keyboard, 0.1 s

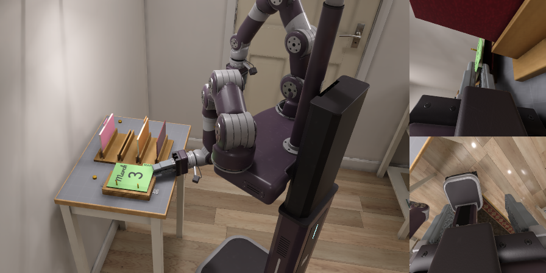R 170 801 1367, 0 100 0, 65 0 76, 94. L -133 971 1044, -93 7 -37, 2 99 13, 12. Base. Camera 1018, 3 61 79, 100 -5 0

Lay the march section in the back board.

L> d9 r1 w2 x1
